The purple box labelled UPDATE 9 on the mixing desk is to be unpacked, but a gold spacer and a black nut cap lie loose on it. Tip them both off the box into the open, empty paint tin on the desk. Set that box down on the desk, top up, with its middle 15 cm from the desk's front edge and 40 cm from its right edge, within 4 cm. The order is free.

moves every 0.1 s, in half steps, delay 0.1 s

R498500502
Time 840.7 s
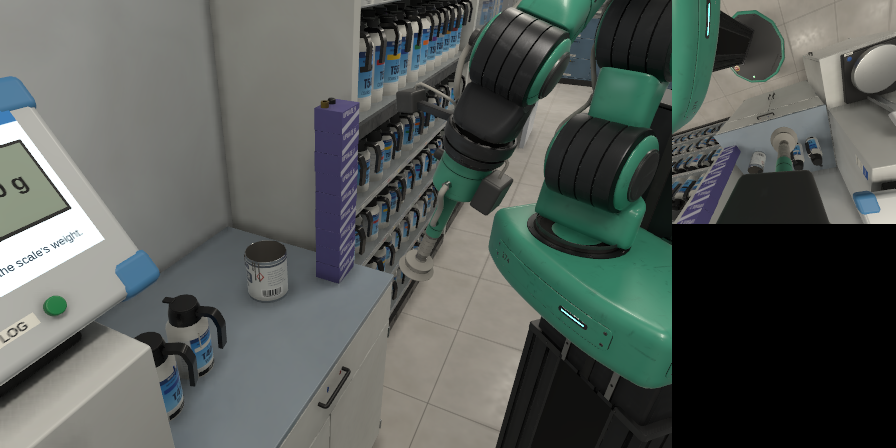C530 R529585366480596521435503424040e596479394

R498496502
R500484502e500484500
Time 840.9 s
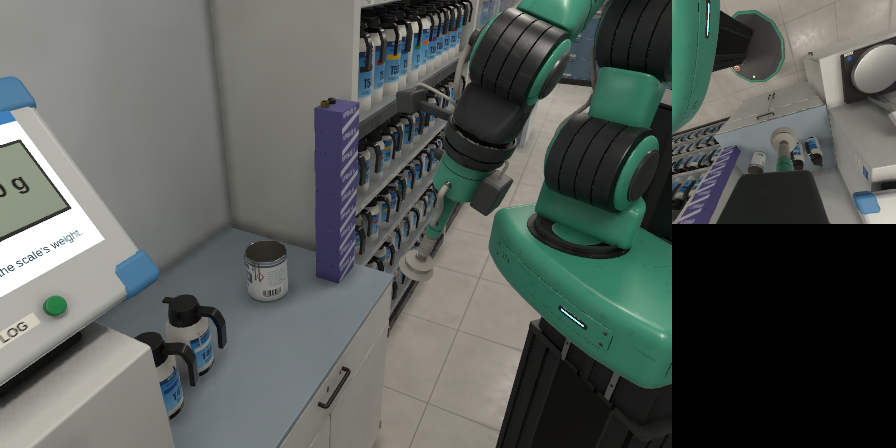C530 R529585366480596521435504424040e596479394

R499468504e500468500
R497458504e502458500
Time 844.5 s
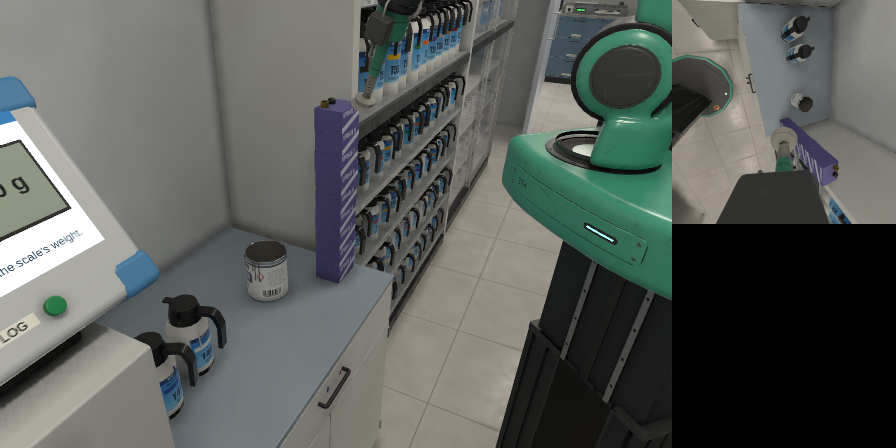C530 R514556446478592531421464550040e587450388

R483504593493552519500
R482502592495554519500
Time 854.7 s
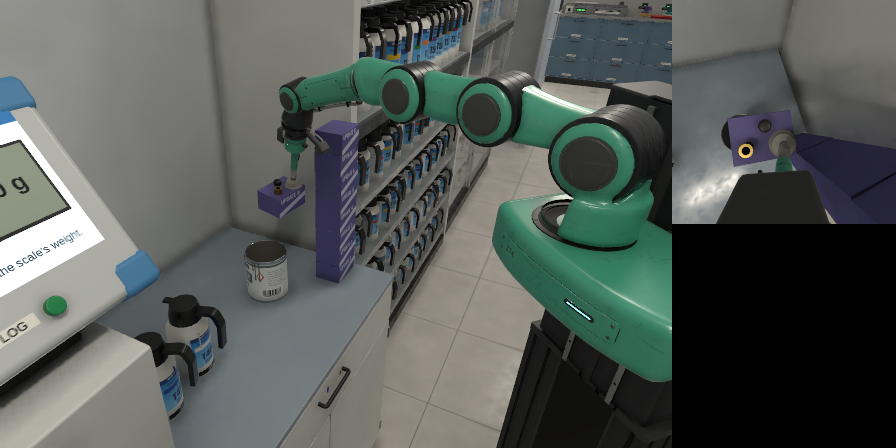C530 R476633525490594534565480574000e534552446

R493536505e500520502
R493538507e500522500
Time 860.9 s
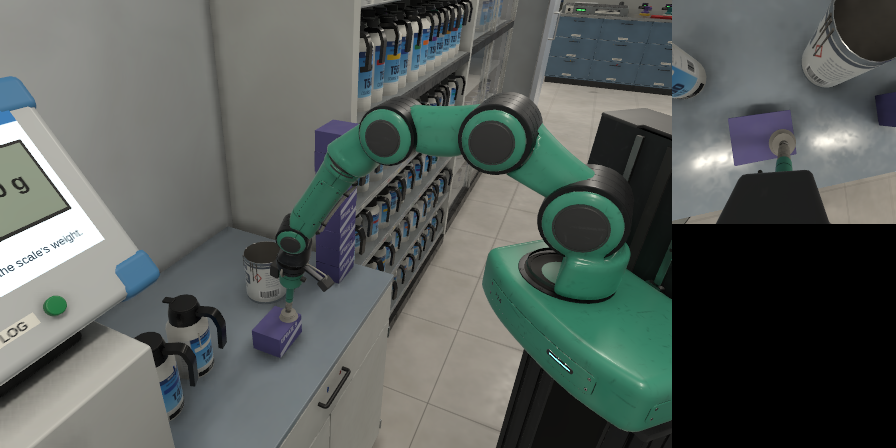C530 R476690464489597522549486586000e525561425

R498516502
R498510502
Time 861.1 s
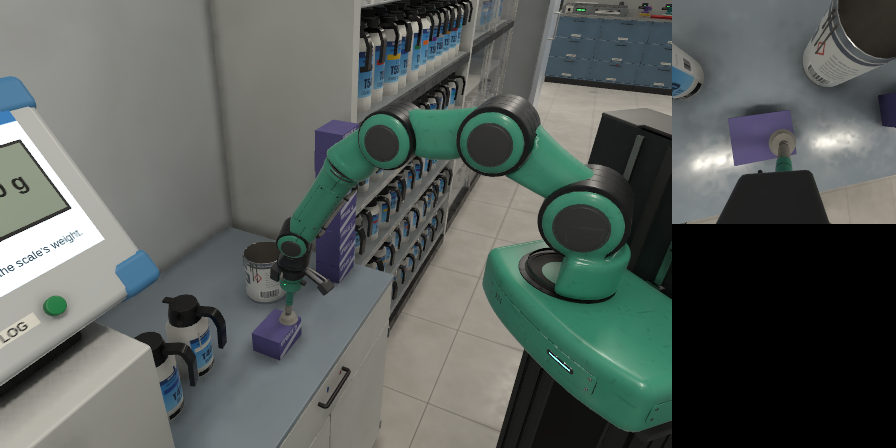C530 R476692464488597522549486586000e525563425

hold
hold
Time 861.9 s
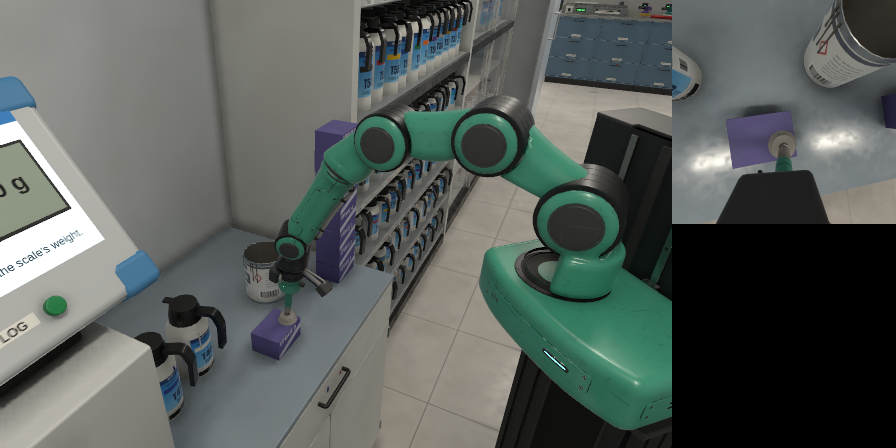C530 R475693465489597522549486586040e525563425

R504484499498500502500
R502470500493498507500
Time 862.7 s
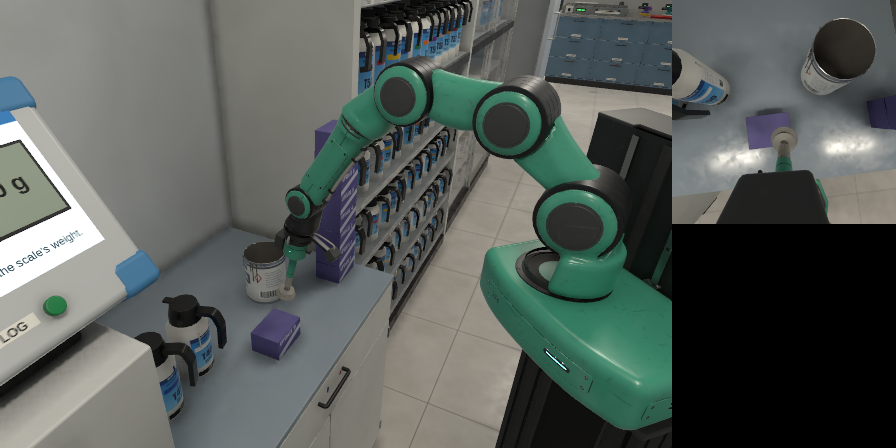C530 R475671465479597514548498587040e532545426

R502470498
hold
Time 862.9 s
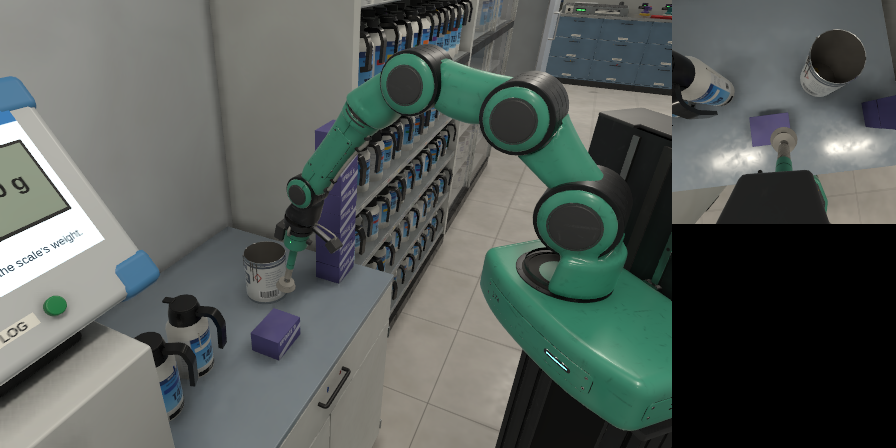C530 R475666464479597514548498588040e534541425

hold
hold
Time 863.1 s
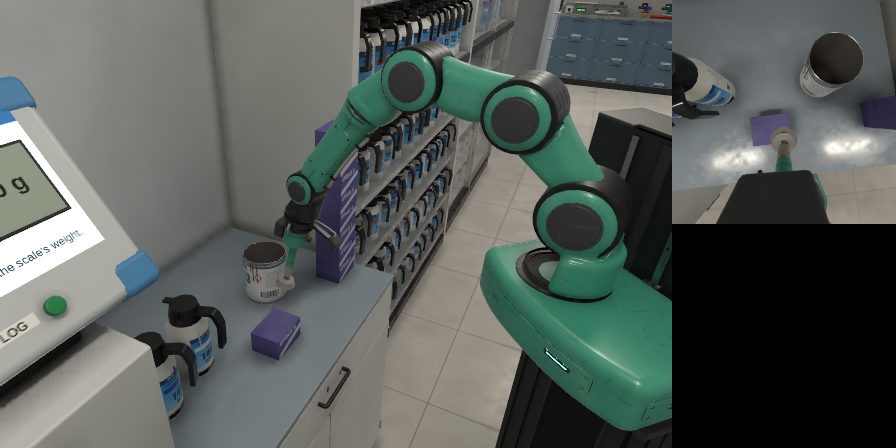C530 R475665464479597514548498588040e534540425

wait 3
R503498496
R505496495
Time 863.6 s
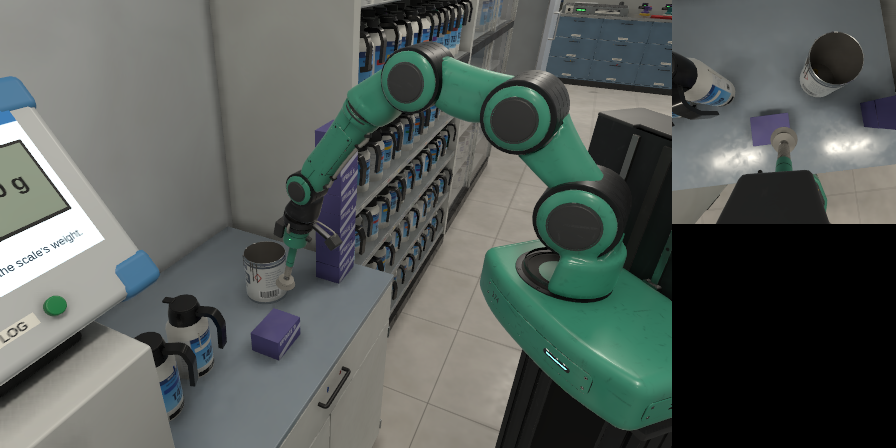C530 R475665464479597514548498588040e534540425

hold
R502498498
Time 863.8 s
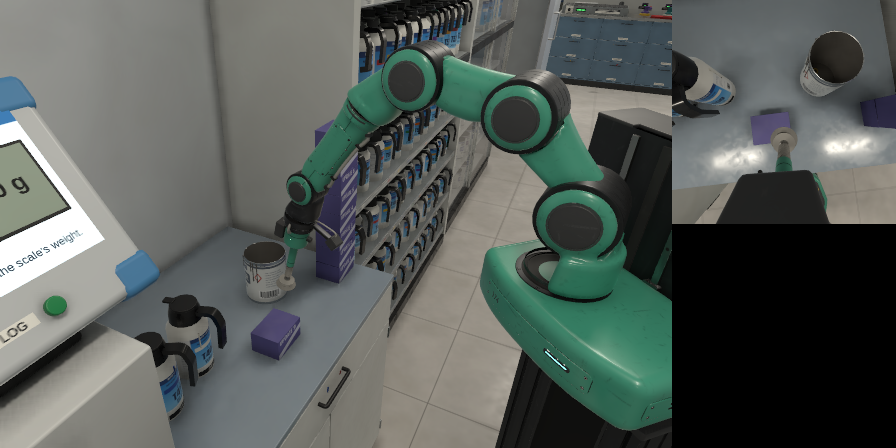C530 R476665464479597514548498588040e534539425

hold
hold
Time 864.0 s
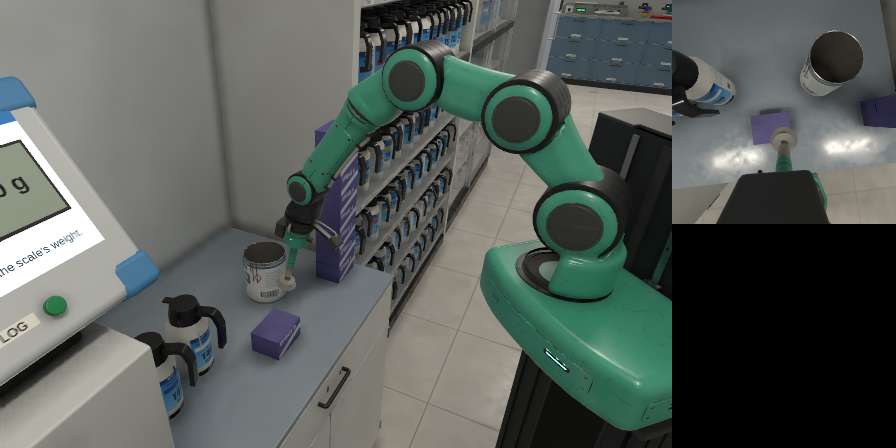C530 R476665464479597514548498588040e534539425

hold
hold
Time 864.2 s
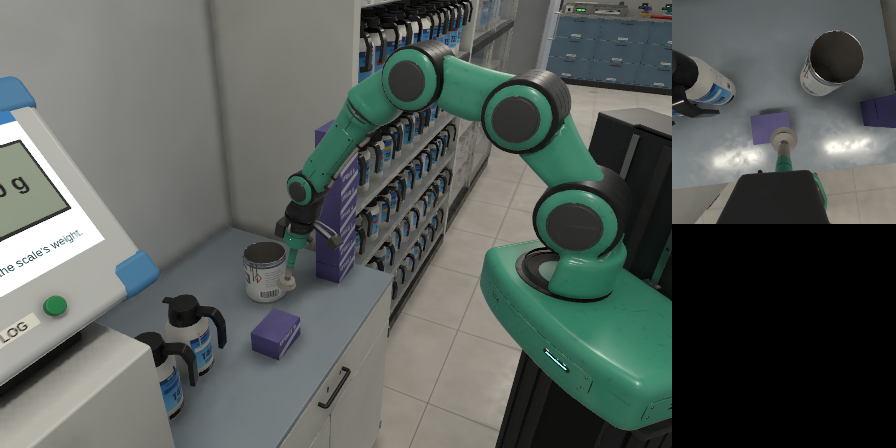C530 R476665464479597514548498588040e534539424

hold
hold
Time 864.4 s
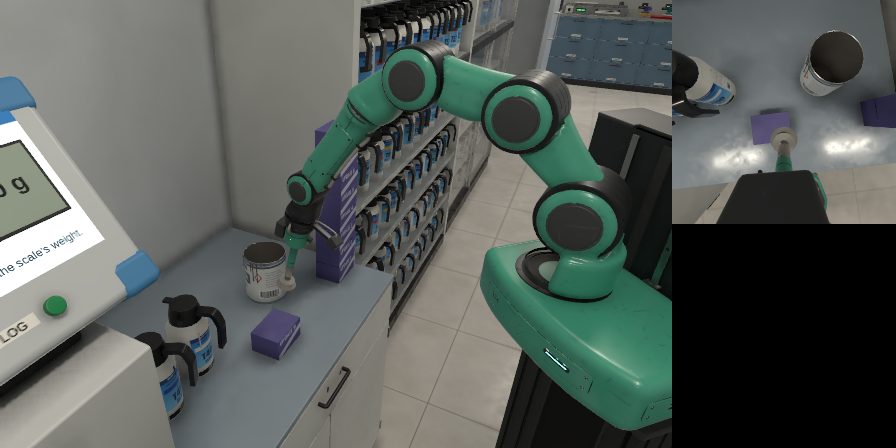C530 R476665464479597514548498588040e534539424

hold
hold
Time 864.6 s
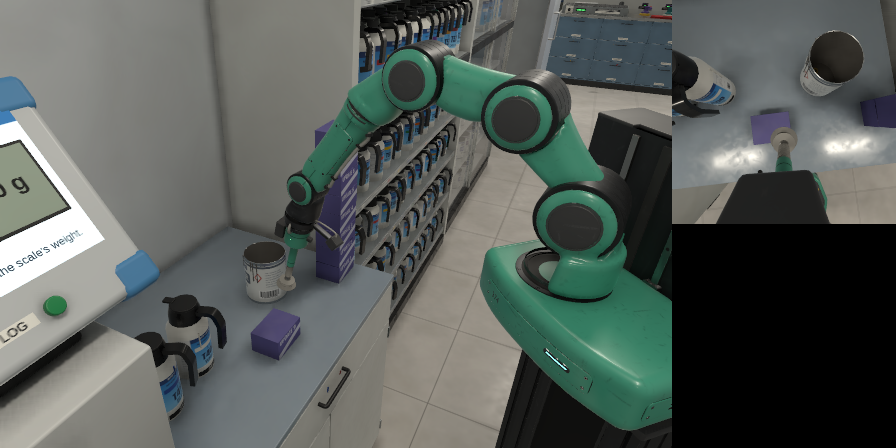C530 R476665464479597514548498588040e534539424

done
